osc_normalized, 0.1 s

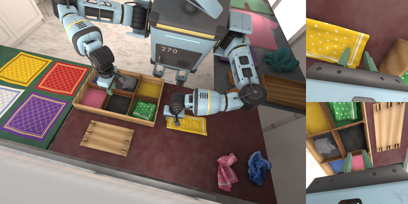R 419 -289 203, 1 1 -100, 100 -1 1, 30. L 413 55 18, 1 3 -100, 6 -100 -3, 40. Base. Camera 785 -43 793, -51 -4 -86, -22 97 9

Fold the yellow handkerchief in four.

[0.000, 0.000, 0.000, 0.000, 0.000, 0.000, 0.45, 0.000, 0.000, -0.010, 0.000, 0.000, 0.000, 0.27, 0.000, 0.000, 0.000]
